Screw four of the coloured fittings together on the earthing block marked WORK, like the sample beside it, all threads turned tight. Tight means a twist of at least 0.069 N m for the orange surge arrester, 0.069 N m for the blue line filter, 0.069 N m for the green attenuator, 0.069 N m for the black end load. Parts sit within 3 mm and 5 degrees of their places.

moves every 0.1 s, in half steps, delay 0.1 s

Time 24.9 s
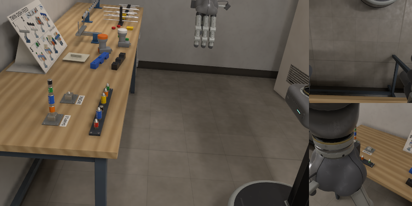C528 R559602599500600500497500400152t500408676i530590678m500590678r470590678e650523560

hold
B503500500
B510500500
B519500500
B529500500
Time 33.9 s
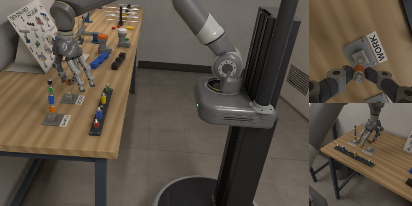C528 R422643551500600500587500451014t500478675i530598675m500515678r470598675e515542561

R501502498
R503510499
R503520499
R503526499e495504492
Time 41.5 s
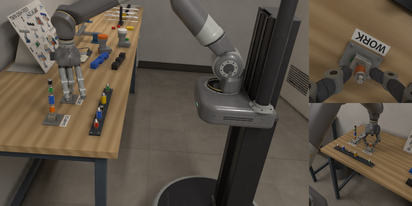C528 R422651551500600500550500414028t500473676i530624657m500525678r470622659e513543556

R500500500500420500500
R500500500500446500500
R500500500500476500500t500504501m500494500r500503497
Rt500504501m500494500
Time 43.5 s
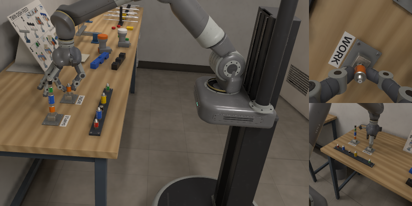C528 R422651551500600500407500464014t500479676i530597675m500517678r470607671e513544545

R503500499500608500500
R501500498500608500500
R501500498500608500500e498512461
R501500498500608500500
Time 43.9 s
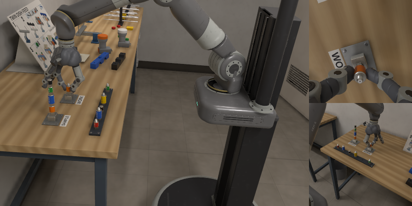C528 R422651551500600500411500545014t500479676i530595676m500517678r470607671e513545538

R501500498500608500500
R501500498500608500500
R501500498500608500500
R501500498500608500500
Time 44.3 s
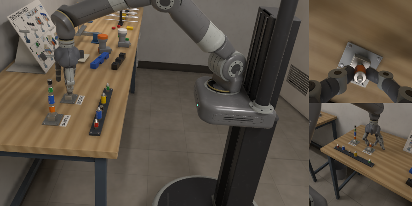C528 R422651551500600500474500597014t500479676i530595676m500517678r470607671e512548530

R501500498500608500500
R499502497500608500500e496524457
R499502497500608500500
R500502500500608500500
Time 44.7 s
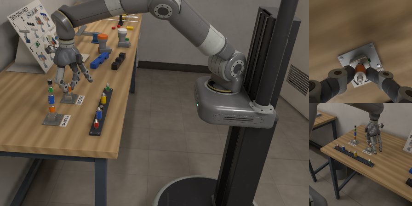C528 R422651551500600500554500584014t500480676i530595676m500517678r470607671e511552522

R500502500500608500500
R500502500500608500500
R500502500500608500500
R500502500500608500500
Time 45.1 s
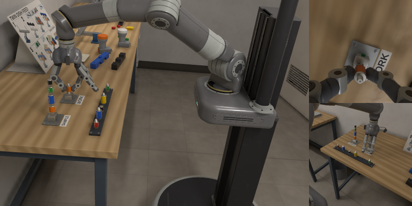C528 R422651551500600500599500516014t500480676i530595676m500517678r470607671e510558513

R500502500500604500500e491546461
R500502500500592500500
R500502500500570500500t500507497m500488496
R500500500500532500500t500502499m500497499r500501500
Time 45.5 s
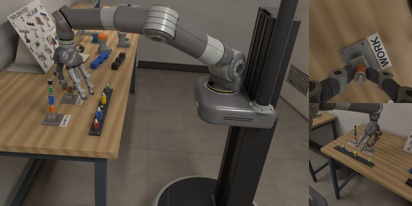C528 R422651551500600500583500445014t500479676i530595676m500517678r470607671e509567505

R500502500500492500500t500499500m500501500
R500502500500456500500t500498500m500502500
R500500500500428500500t500497500m500503500r500501500
R501500503500406500500t500495500i500504498m500506500r500501500
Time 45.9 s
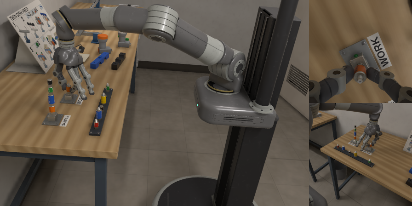C528 R422652551500600500590500457018t500477676i530595676m500519678r470607671e509567506

R501498503500394500500t500495500i500516491m500506500r500509493
R500498500500392500500t500497500i500520489r500511492
R500500500500392500500i500520488r500507495
R500500500500392500500i500515489r500513489
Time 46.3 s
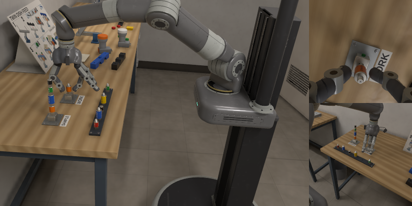C528 R422652551500600500594500535028t500473676i530611668m500525678r470613667e510559513

R500498500500392500500i500510492r500509492
R500498500500392500500r500508493
R500500500500394500500i500504497r500505496
R500500500500394500500r500505496
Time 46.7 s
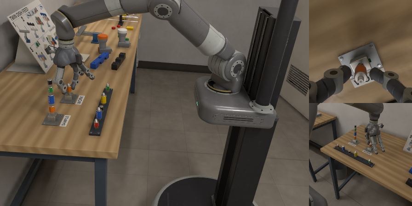C528 R422652551500600500546500589029t500473676i530623658m500525678r470620661e511552522

R502498501500392500500
R502498501500392500500
R500500500498392499500i500502498r500502498
R500500500498392499500e500490531
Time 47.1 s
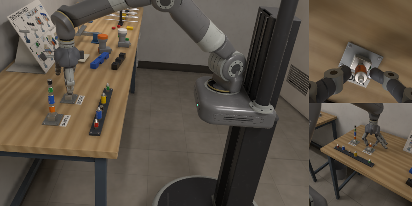C528 R422651551500600500455500590029t500473676i530623659m500525678r470623659e512548530

R500500500500392500500
R500500500500392500500
R500500500500392500500i500503497
R499500502500392500500
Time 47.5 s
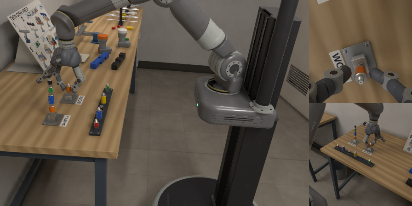C528 R422652551500600500404500527029t500473676i530623659m500525678r470623659e513545537

R500498500500392500500
R500498500498394499500
R502500501498392499500
R501500503500392500500
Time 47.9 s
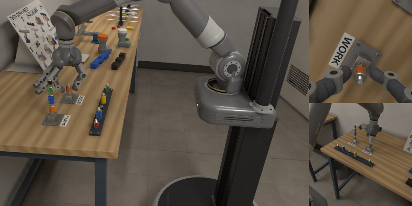C528 R422651551500600500415500447029t500473676i530622659m500525678r470623659e513544545

R500500500502394501500
R500500500500396500500
R500500500500396500500
R500500500500398500500e500502519
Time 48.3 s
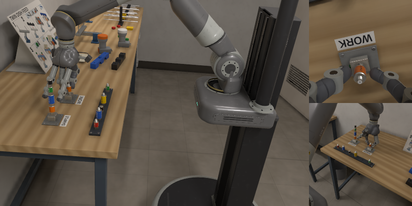C528 R422652551500600500481500402029t500473676i530622659m500525678r470623659e513543552

R500500500500398500500
R500500500500398500500
R501500503500400500500t500503500i500502498m500496500r500502498
R500500500500412500500t500505500m500494500
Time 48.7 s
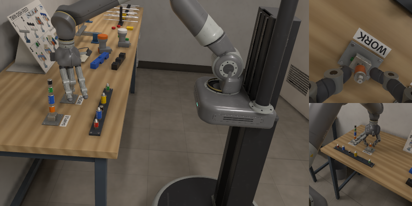C528 R422652551500600500557500418029t500473676i530622659m500525678r470623659e513544557

R501500498500428500500
R500500500500458500500t500505500m500494500
R500500500500486500500t500505500m500494500
Rt500505500m500498500
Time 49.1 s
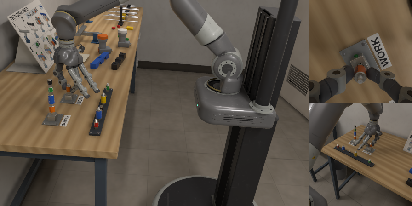C528 R422651551500600500587500451018t500478676i530621660m500519679r470622659e513544561

Rt500503499m500494498r500502498
R500500500500504500500t500507497i500499500m500487494r500499501
R500502500500530500500t500513494i500496503m500478490r500496504
R500500500500562500500t500517492i500494505m500472486r500493506
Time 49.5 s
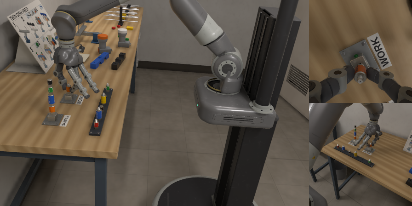C528 R422652551500600500585500447015t500479676i530619662m500518678r470621660e513544561

R500500500500586500500i500494504m500473487r500491507
R500498500500598500500t500517493i500496503m500472487r500492506
R500498500500602500500i500496503r500493505
R500498500500604500500i500494504
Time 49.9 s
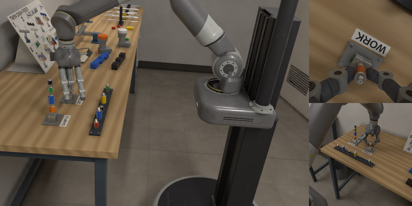C528 R422652551500600500533500406013t500480675i530612668m500517678r470612668e513544557

R500498500500602500500i500497502r500496503
R500498500500602500500
R500498500500604500500i500499500e500500465
R501498498500606500500r500500499
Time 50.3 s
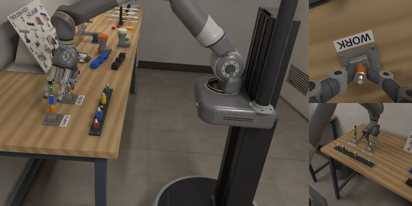C528 R422652551500600500456500410013t500480675i530608670m500517678r470608671e513544551

R501498498500608500500i500497501r500500499
R503498499500608500500i500495503r500500499
R503498499500608500500i500493503r500494503
R501498498500608500500i500494503r500492505
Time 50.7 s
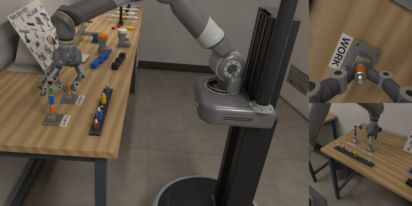C528 R422652551500600500404500472013t500480675i530603672m500517678r470606670e513544544

R501498498500608500500i500496502r500492505
R501498498500608500500i500495502r500494503
R501498498500608500500r500498501
R501498498500608500500
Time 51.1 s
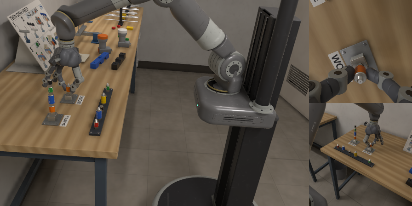C528 R422652551500600500415500553013t500480675i530596676m500517678r470597676e513545537

R501498498500608500500r500499500e496514460
R501498498500608500500
R501498498500608500500
R501498498500608500500r500498500
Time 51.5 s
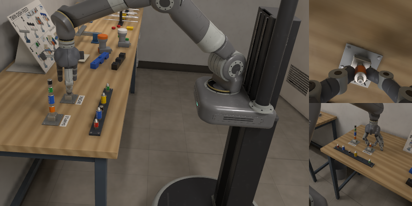C528 R422652551500600500482500598013t500480675i530594676m500517678r470596676e512548529

R501498498500608500500
R501498498500608500500
R500498500500608500500
R500498500500608500500e493532458
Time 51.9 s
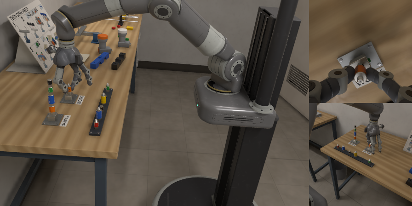C528 R422652551500600500561500579013t500480675i530594676m500517678r470594676e511552521

R500498500500608500500
R500498500500608500500
R500498500500608500500
R500498500500608500500
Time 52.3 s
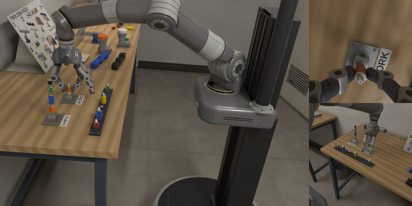C528 R422652551500600500600500508013t500480675i530594676m500517678r470594676e510560512

R500498500500596500500
R500498500500582500500
R500498500500556500500
R502498501500524500500
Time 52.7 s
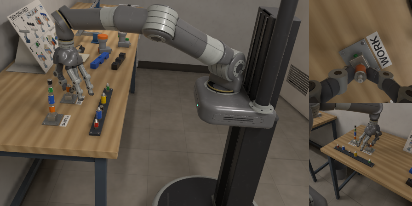C528 R422652551500600500582500443013t500480675i530594676m500517678r470594676e508567506

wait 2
R502498504t500512495m500481492
R502496504t500504499m500494498
Rt500499500m500501500
R502494504502498501500t500498500m500502500
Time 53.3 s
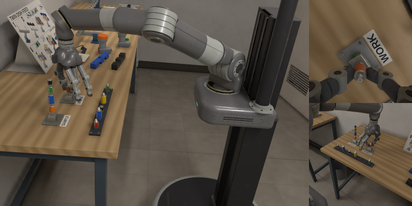C528 R422651551500600500579500439015t500479676i530594676m500517678r470594676e508569505

R503486502502482501500t500497500m500503500
R503480499500460500500t500496499i500502499m500504499r500502499
R509476494500428500500t500491500i500515492m500508500r500516492
R514474485500402500500i500517491r500520489
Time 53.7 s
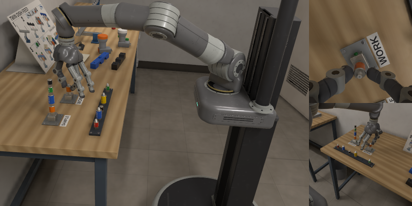C528 R422648551500600500591500458022t500475676i530595676m500521678r470595675e509565506

R522480476500390500500t500496500i500517490
R529492468500388500500t500499500i500515490r500516489
R538498457500386500500i500513490r500511492
R546498448501386498500i500510492r500509493
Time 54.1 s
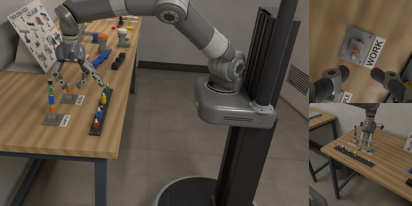C528 R428645545499600500592501540034t500470676i530617664m500527678r470619662e517553511

R551498444501388498500
R553500441500388500500
R555500440500388500500
R555498440501388498500i500501499r500501499
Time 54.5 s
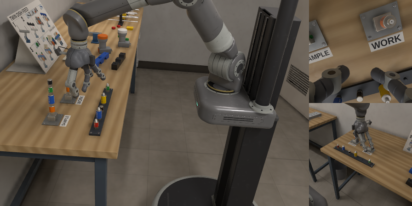C528 R439645532499600500528500596034t500470676i530624658m500527678r470624658e528540515

R553498441501388498500e543466522
R552500443498388499500e539470521
R549500448498388499500
R543498453501388498500
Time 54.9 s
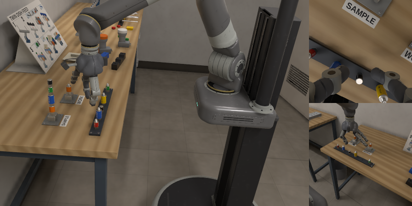C528 R451645519499600500445500583034t500470676i530624657m500527678r470623658e538532521

R534498464501388498500
R527500472499396497500
R518500483498420499500
R511500490498448499500
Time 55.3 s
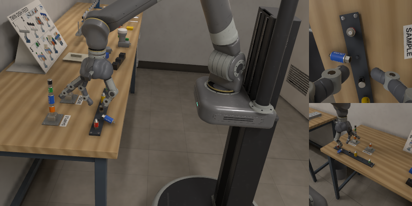C528 R458645512500600500401500517034t500470676i530625657m500527678r470623658e543528526

R506500494500474500500
hold
hold
hold
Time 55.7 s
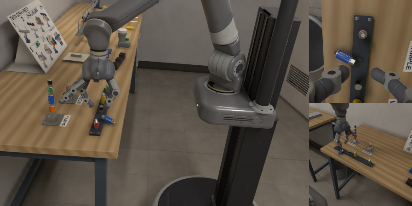C528 R459645511500600500400500499034t500470676i530625657m500527678r470623658e543527528

R501498506471510501500
R501496510444520503500
R504488517442536511500
R506484509452550517500
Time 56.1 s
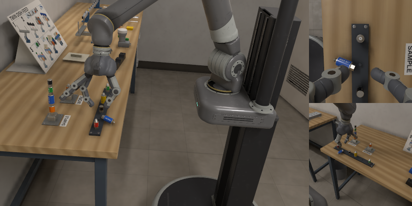C528 R459644512496597475401499510034t500470676i530625657m500527678r470623658e544525535

R514482499460562520500
R518482502467574520500
R521482504474580515500
R524484499479578511500
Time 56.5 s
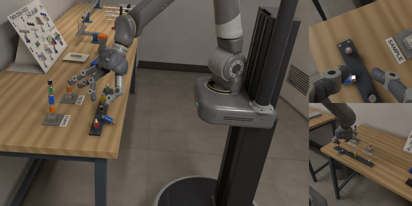C528 R461640512465584459418494557034t500470676i530625657m500527678r470623658e558519545

R522490495483570508500
R521496496487562506500
R519502495490554505500
R519506493493548507500
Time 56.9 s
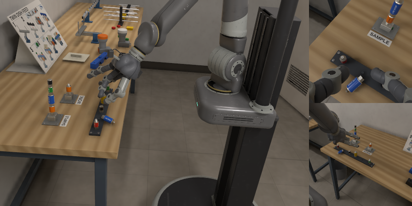C528 R465638511443578473458500591034t500470676i530625657m500527678r470623658e573517551

R516512493494544506500
R516518493496542507500
R516528493498546511500
R519540493502552515500
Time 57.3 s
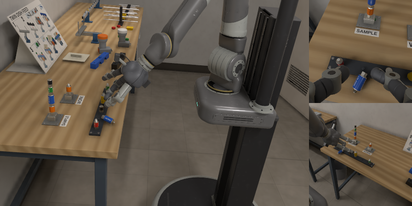C528 R469641510433573492491503600034t500470676i530625657m500527678r470623658e573517549

R515546491508550521500e436520405
R512546491509544527500e436532383
R511542493511538532500
R507534493510528530500
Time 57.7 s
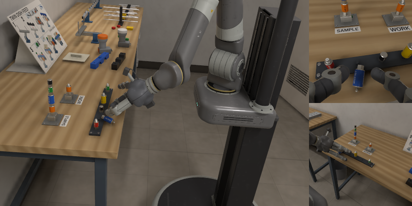C528 R472651510423561521526500596034t500470676i530625657m500527678r470623658e561521531

R502520497507516523500
R500510500505508515500
R500504500
hold
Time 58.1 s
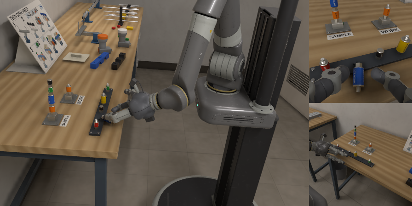C528 R472654509418548532537500593034t500470676i530625657m500527678r470623658e554529513

hold
R500508500501498503500
R500516500502494504500
R502520501501492503500
